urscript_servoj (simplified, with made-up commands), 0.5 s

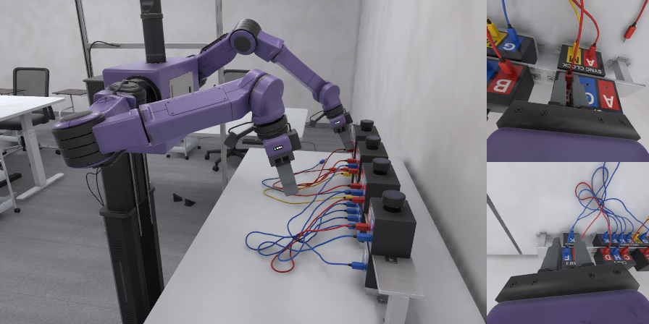R joints 83 81 108 110 -60 -102 47, 505 -377 1113, 29 7 -95, -25 97 0, 26. L joints 128 -21 -17 83 -137 31 142, 666 214 1012, 44 0 -90, 0 100 0, 13. Torso joints 829. Base. Camera 561 -1086 1446, -20 91 -37, 98 21 -1
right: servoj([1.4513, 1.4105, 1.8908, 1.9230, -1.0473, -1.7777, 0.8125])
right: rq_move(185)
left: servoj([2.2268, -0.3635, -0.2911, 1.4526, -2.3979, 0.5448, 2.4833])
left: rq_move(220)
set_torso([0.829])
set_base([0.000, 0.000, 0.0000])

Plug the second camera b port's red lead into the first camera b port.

left: servoj([2.2276, -0.3648, -0.2912, 1.4538, -2.3973, 0.5447, 2.4829])
left: rq_move(185)
set_base([0.000, 0.000, 0.0001])
